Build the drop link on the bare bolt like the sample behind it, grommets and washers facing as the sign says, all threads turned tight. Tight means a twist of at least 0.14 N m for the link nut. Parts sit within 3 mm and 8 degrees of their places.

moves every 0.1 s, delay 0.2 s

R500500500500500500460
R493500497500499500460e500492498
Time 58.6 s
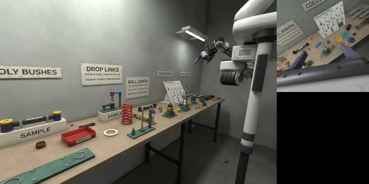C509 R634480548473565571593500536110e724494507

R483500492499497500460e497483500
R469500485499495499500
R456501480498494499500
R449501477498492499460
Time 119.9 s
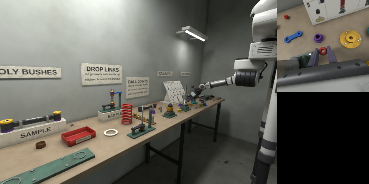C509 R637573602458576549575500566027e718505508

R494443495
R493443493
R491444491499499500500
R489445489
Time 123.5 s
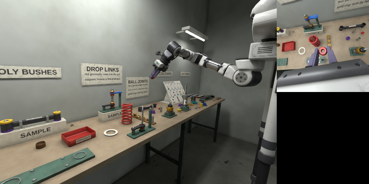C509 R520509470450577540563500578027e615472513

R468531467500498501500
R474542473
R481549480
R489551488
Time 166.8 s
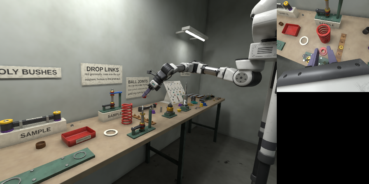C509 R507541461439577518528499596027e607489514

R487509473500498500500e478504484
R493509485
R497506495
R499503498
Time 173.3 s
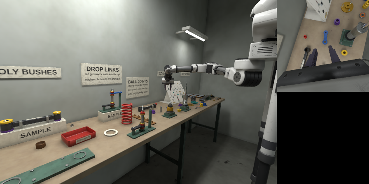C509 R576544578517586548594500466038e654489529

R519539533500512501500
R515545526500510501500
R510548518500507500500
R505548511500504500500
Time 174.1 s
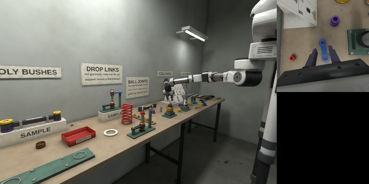C509 R587577598529587540582499443038e647508530

R500503500
hold
hold
hold
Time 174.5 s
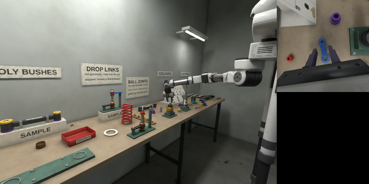C509 R586580598528587541583500444038e647510530

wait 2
R499510500
R498520501501500500500
R498527500
R499526500
R499520500
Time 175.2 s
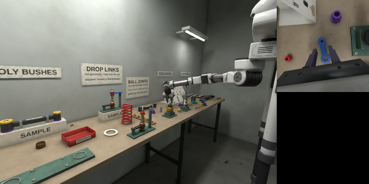C509 R586585598528587541583500444038e645514529

R499514500
hold
R501502500
hold
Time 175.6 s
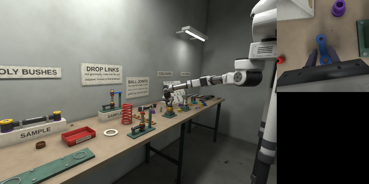C509 R586593598528586542583500444038e644517529

R500500500500500500462
hold
R500500500
hold
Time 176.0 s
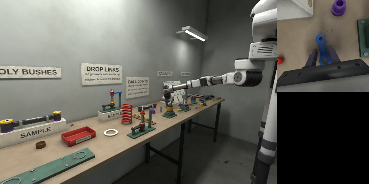C509 R586593598528586542583500444038e644517529

hold
hold
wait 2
R500489500
R500476500
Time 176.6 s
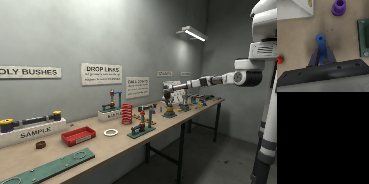C509 R586593598528586542583500444024e644517529

R498460498
R496450494
R493446490
R490448484500501500500
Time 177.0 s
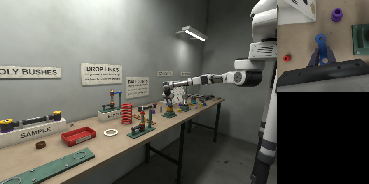C509 R585578597528586542583500444024e647509530

R485452478
R482456473500501499500
R479462468500502499500
R476466464
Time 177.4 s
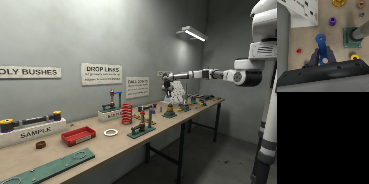C509 R580558588529586541582500443024e647498530

R474472460500502500500
R473476458e484481495
R472482457499502500500e479477493
R471485456e477472490
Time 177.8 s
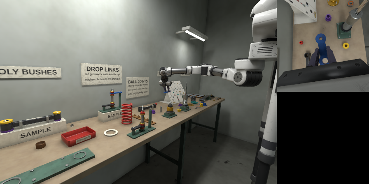C509 R570546571530586541581500441024e641491528

R470488455500502500500e474479490
R471491454500502500500
R470494454500502500500e471489489
R470495454500502500500e468486486
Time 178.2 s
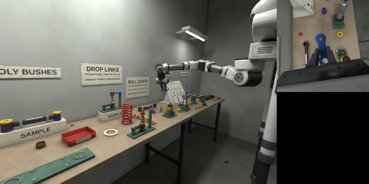C509 R559540552531587540579500439024e631483524

R470496454500502500500
R471498454
R471500454500502500500
R470500454500502500500e465492479
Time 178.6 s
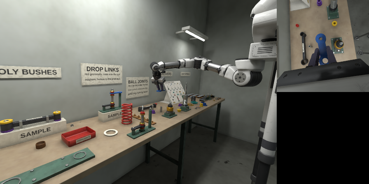C509 R547539532532587539577500437024e618480518

R470499454500502500500e465492477
R470498454e466498477
R470500454500502500500
R470501454e465501472
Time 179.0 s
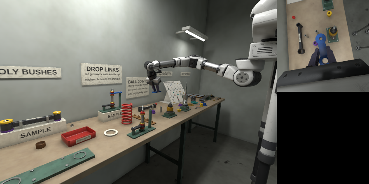C509 R535539512533587538576500435024e604478508

R470501454500502500500e466498468
R470500454e467500466
R470501454500502500500e468505464
R471502454e469503460
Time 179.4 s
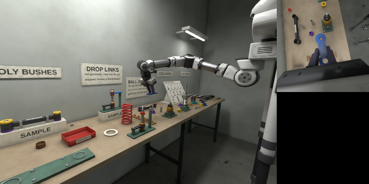C509 R523540491534586537574500433024e590479495

R470503454500501500500e470505457
R470503455500501501500
R472506457500502501500
R476507463
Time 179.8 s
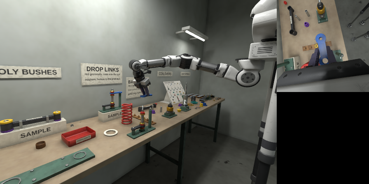C509 R512541471535587536572500431024e578482476

R484508475500501500500
R492508487
R497506495
R498503498
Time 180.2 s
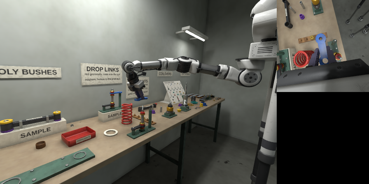C509 R505544460535587535571500429024e572488463

hold
hold
hold
hold
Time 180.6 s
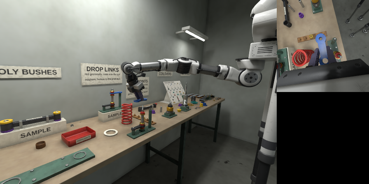C509 R504545459535587535571500430024e571489462

hold
R507500491e503492504
R515500483e506484509
R521501478e508483512
R521501478
R515505484
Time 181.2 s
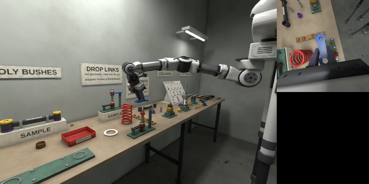C509 R507546456535587535571500430024e572485464

R508508491
R503513496
R500517499
R500518500
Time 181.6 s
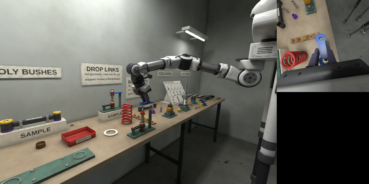C509 R514548449535587535571500430024e574483468

R500515500
R500512500
R500511500
R500510500
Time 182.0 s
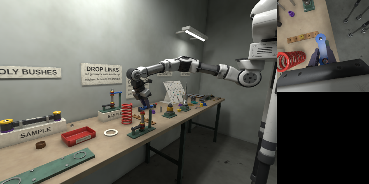C509 R514556449535587535571500430024e573487468

R500508500
R500504500
hold
hold
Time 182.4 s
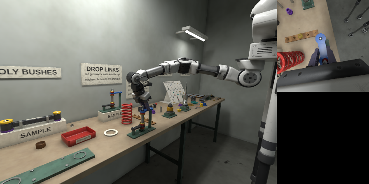C509 R514559449535587535571500430025e573488468

R501502500500500500513
hold
hold
hold
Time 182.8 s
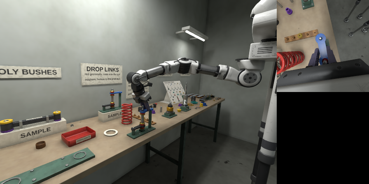C509 R514560449535587535571500430033e573488468

R500494502
R501484505501499499500
R505480518501496499500
R510485537501492499500
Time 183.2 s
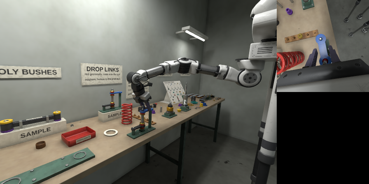C509 R514558450535587535571500430037e573488468

R514492552501490499504
R516495557502489498500
R515497557502488498500
R515497557502488498500
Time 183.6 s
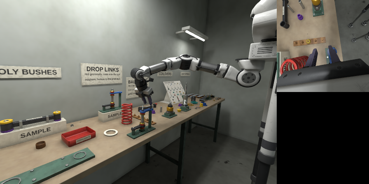C509 R518553466532586541579500438037e578482477

R515498558502488499500
R515499557502488499500
R515499557502488499500
R515499556502488499500e529499529
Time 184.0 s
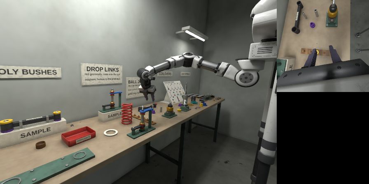C509 R523552491525584548589500453041e588476491

R515498557502488499500e530502529
R515499557502489499500e531505528
R515499556503489499500e532506526
R515500556503488499500e531503522
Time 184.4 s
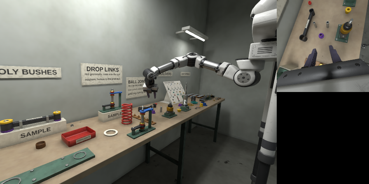C509 R529551518517582555596500471041e603475506

R514500556502488500500e531499518
R514499557502488500500e532505519
R514499556503488500500e533511520
R514500556503488500500
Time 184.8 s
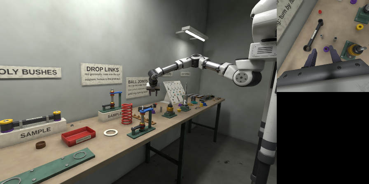C509 R534551542507580560599500489041e616477516

R514501556502488500500
R515501556503488500500
R514503555503488500500
R514504555502488501500
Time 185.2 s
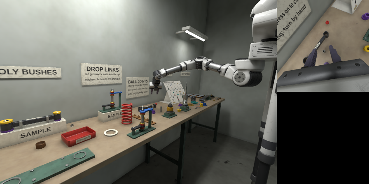C509 R539551564498578563600500504041e625479521

R514506555502488501500
R514507555503489501500
R513510554503489501500
R513513554502488501500
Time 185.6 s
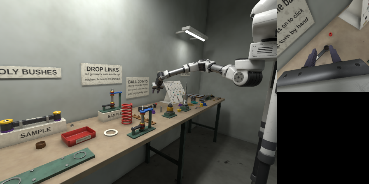C509 R544553587486575564598500521041e635483525

R513519552502489501500
R512526549502490501500
R509533541502491501500
R506539530502493501500
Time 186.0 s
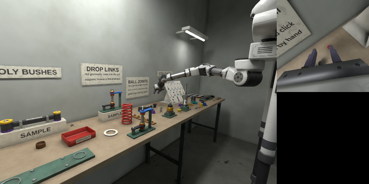C509 R549561613474573563592500538041e638496528

R504537517501496501500
R500528506
R499516501
R499508499
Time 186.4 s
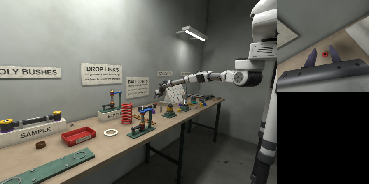C509 R551575622469572562590500544041e635509528

R499503499
hold
R500501500
hold
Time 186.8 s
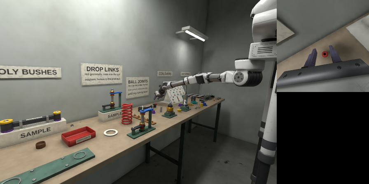C509 R551578621469572562590500544041e634510527

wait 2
R500507499
R499515499
R499522499
R500524500
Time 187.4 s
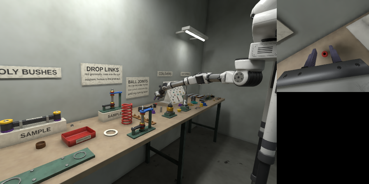C509 R551579621469572562590500544041e634511527

R501522500
R500517500500499500500
R500512500
R499509500
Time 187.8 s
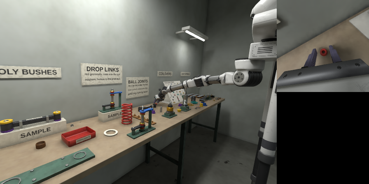C509 R551590621469572562590500545041e631518526

R500505500
hold
hold
R500500500500500500460
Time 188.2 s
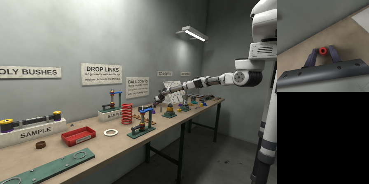C509 R550592621469572562589500545041e630520525

R500500500500500500460
R500500500500500500460
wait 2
R500500500500500500473
hold
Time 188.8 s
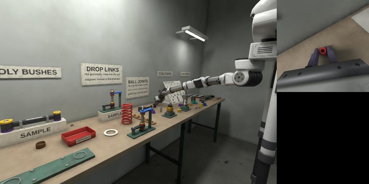C509 R550592621469572562589500545027e630520525

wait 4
R500489500
R500475499
R500459497
R498450493500499500500
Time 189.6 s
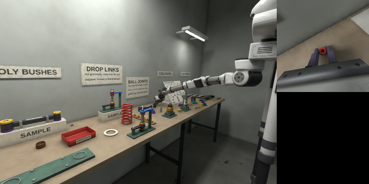C509 R550589621469572562589500545027e631519525

R495446487500498500500
R493448481500497500500e515459504
R490452474499496500500
R489457467499496499500
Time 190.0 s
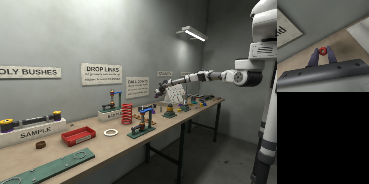C509 R549568617467571562588500547027e638505529

R487463461500495500500
R484467456500494500500
R483474453499493500500
R482478450499492500500
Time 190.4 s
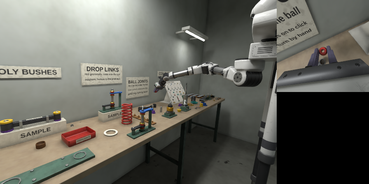C509 R544549600463572559585500553027e646486528

R482483449500492500500
R481486447500492500500
R481491446499493500500e502496499
R481493447499493500500e501500500
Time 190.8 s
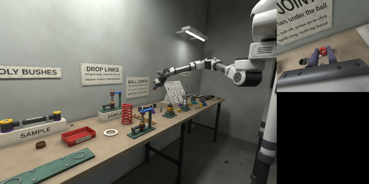C509 R538541578457572555578500562027e649477526

R481496447500492500500
R481496446500492500500
R481498445500492500500e492508502
R481500445500492500500e490512503
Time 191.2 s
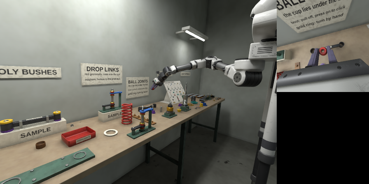C509 R531539555451572549571500571027e648476526

R481501446500492500500e486505500
R481500446500492500500e482497497
R481499445499492500500
R482500445499492500500
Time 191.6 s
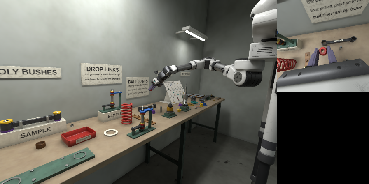C509 R525539534446572545563500577027e645479526

R482501446500492500500
R481501446500492500500
R481501445500492500500e470497491
R482501445499492500500
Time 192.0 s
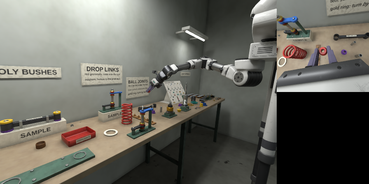C509 R517539508441572537553500585027e633479523

R482501446500492500500
R482501446500493500500
R482502445500493500500
R482502445500492500500e466501483
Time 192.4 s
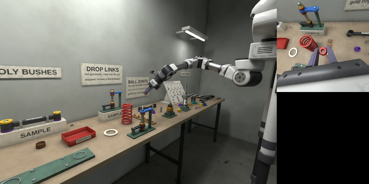C509 R511539484437572530543500590027e620478518

R482503446500492500500e466501481
R482504446500492500500e466503480
R483506449499493500500e468506480
R485508455500493500500
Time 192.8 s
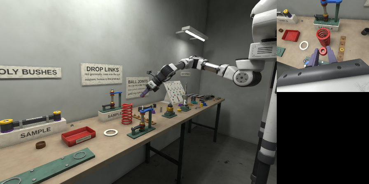C509 R504541461435572523533500595027e605479510

R490509470500495500500
R495509484
R498506494
R499503498
